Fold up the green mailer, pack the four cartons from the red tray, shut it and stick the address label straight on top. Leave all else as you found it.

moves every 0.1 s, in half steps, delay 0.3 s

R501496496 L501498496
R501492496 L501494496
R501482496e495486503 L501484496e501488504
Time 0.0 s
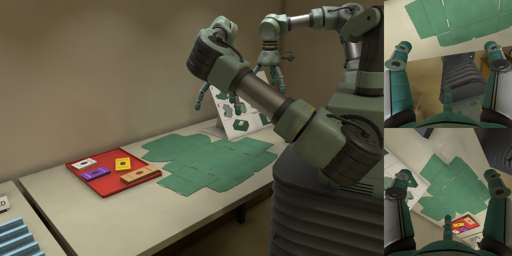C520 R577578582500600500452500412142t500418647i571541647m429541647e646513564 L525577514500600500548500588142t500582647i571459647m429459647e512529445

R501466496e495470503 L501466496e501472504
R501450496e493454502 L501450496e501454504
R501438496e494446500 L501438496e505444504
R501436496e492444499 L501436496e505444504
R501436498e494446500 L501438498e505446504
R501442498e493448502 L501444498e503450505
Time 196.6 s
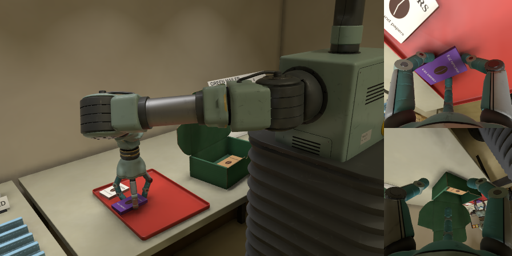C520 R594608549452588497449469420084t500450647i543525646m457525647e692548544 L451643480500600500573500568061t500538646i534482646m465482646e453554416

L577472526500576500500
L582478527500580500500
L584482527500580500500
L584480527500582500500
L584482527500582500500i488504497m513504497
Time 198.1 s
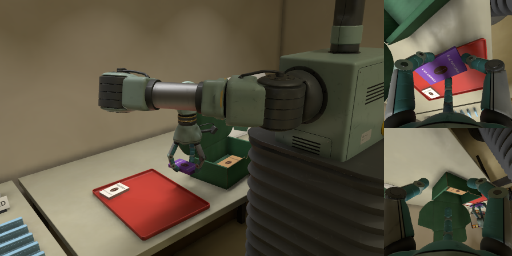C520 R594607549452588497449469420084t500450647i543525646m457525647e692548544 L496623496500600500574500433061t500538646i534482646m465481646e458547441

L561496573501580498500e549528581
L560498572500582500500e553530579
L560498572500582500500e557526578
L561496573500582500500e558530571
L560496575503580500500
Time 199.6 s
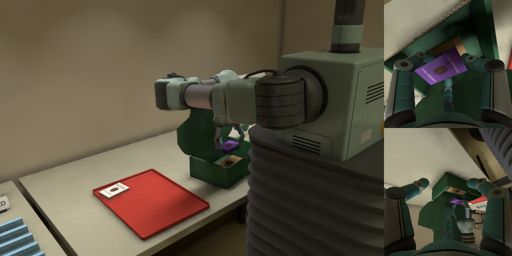C520 R594607549452588497449469420084t500450647i543525646m457525647e692548544 L530622533500600500437500423061t500537646i534481646m465481646e486558479

L500564494
L498570496m513504497
L498564496
L500548497
L501526496
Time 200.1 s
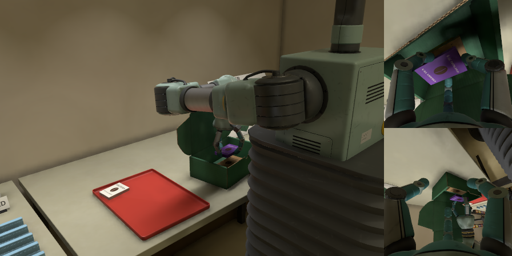C520 R594607549452588497449469420084t500450647i543525646m457525647e692548544 L530626533500600500436500423061t500537646i534481646m465481646e486562478

hold
L500500497
hold
hold
L500500497t500496499i490503498m510503498
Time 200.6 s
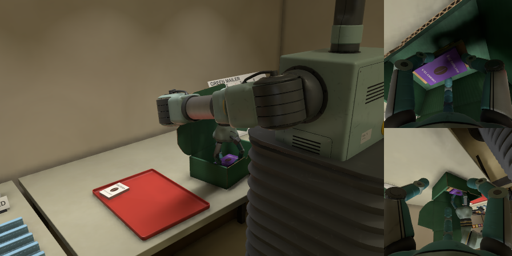C520 R594607549452588497449469420084t500450647i543525646m457525647e692548544 L530637533500600500436500423061t500537646i534481646m465481646e487569477

Lt500499500i497501500m503501500
Lt500501500i501500500m499500500
Lt500502500i502499500m498499500
Lt500503500i502498500m498498500
Lt500505500i503497500m497498500
Lt500513500i508494500m492494500
Lt500515500m494495500
Lt500514501
Lt500503501
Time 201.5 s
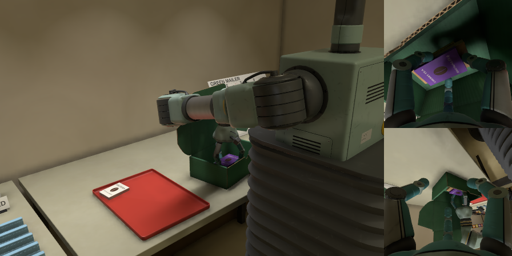C520 R594607549452588497449469420084t500450647i543525646m457525647e692548544 L530637533500600500436500423067t500540646i537480646m462480646e487569477

Lt500498500
Lt500496500
hold
hold
L500490497
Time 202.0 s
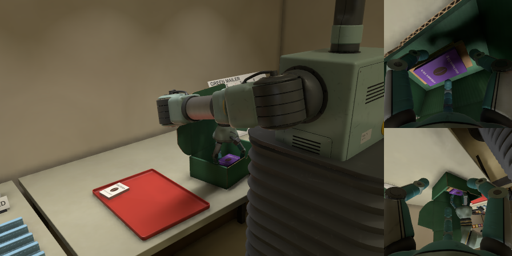C520 R594607549452588497449469420084t500450647i543525646m457525647e692548544 L530638533500600500436500423087t500553647i544475646m456475646e487569477

L498456496
L495420490500498500500e486452501
L482408474500482500500e471436491
L469424453500462500500
L449454428500440500500
L434478407500426500500
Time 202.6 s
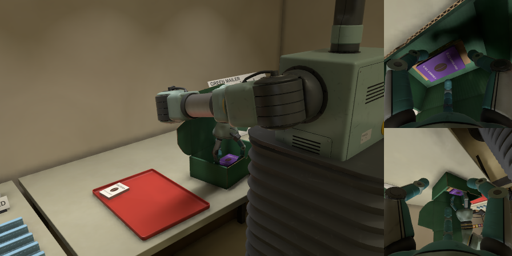C520 R594607549452588497449469420084t500450647i543525646m457525647e692548544 L530632533500600500437500423085t500551646i544475646m456475646e486565477

L425492394498416499500
L422496391498412499500
L422496391498410499500e431476396
L423498393500412500500e437480392
L425498391500412500500e444482387
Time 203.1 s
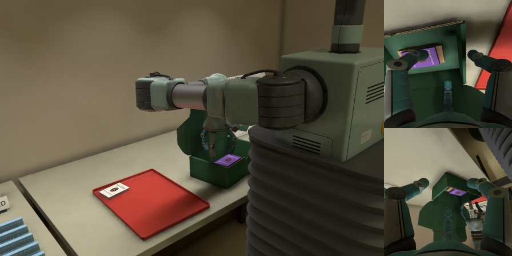C520 R594607549452588497449469420084t500450647i543525646m457525647e692548544 L519622518500600501474501403085t500551646i544475646m456475646e472554465

L423498393500412500500e451482382
L422498400498412499500e459482384
L418500414498412499500e468488389
L410506445498412499500e480494412
L400514478499412502500e488502440
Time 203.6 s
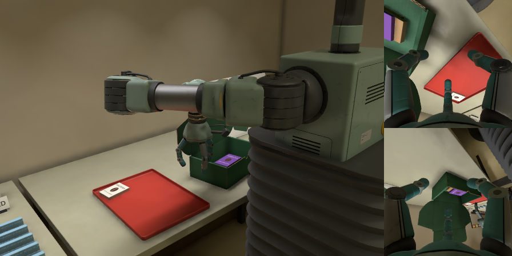C520 R594608549452588497449469420084t500450647i543525646m457525647e692548544 L502622495500600501539501408085t500551646i544475646m456475646e458549441

L393520509499412502500
L389524526499412502500
L388524533500412500500
L388524533500412500500
L388524533502412501500
